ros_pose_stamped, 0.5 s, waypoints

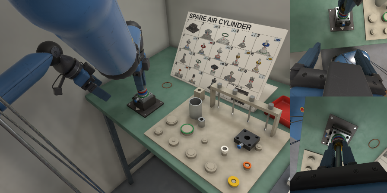R 494 142 906, 0 0 -100, 90 43 0, 23. L 353 203 955, 46 -19 -86, -39 -92 0, 94. Base. Camera -8 -416 1431, 53 58 -61, 64 -75 -15
right_pose: {position: {x: 0.4944, y: 0.1417, z: 0.9065}, orientation: {x: 0.532, y: 0.847, z: 0.002, w: 0.001}}
right_gripper: {position: 0.0229}
left_pose: {position: {x: 0.3527, y: 0.2029, z: 0.9551}, orientation: {x: 0.946, y: -0.190, z: 0.256, w: 0.051}}
left_gripper: {position: 0.0940}
base: {forward: 0.0000, left: 0.0000, turn_left: 0.000}

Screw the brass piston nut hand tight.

right_pose: {position: {x: 0.4937, y: 0.1426, z: 0.9041}, orientation: {x: 0.805, y: 0.593, z: 0.000, w: 0.002}}
right_gripper: {position: 0.0378}
left_pose: {position: {x: 0.3533, y: 0.2034, z: 0.9547}, orientation: {x: 0.947, y: -0.190, z: 0.255, w: 0.051}}
base: {forward: 0.0000, left: -0.0001, turn_left: 0.000}
